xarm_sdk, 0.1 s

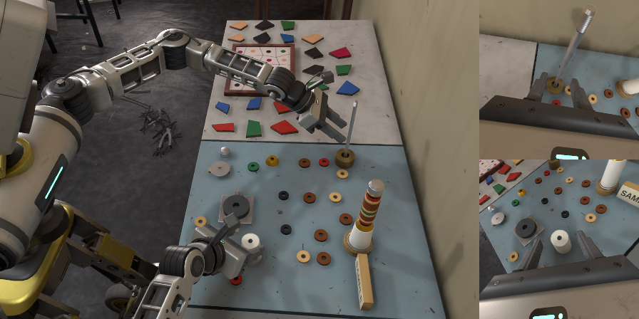R 453 23 91, 41 64 -64, 84 -54 0, 67. L 666 351 114, 76 -8 -64, -10 -100 0, 45. Base. Camera 535 -427 848, -12 66 -74, 99 11 -5
right.set_servo_cartesian([453.4, 23.0, 91.4, 180.0, -50.0, 57.3])
right.set_gripper_position(521)
left.set_servo_cartesian([666.4, 350.9, 114.3, 179.7, -50.0, -5.4])
left.set_gripper_position(348)
base.move(0.0, 0.0, 0.0)

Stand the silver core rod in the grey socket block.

left.set_servo_cartesian([682.9, 348.9, 107.7, 180.3, -49.7, -5.9])
base.move(-0.1, 0.0, 0.0)
